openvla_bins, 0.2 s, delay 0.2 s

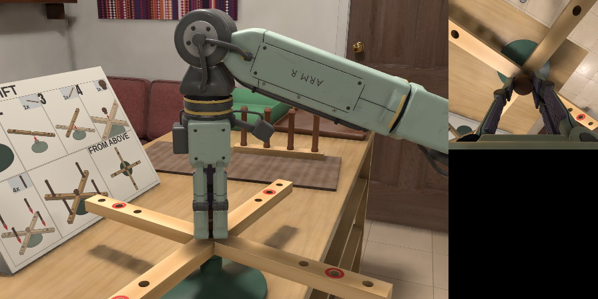R -19 96 631, 1 95 30, 5 30 -95, 34. Base. Camera 400, 0 -95 -31

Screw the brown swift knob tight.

128 128 128 128 128 128 103 128 128 128
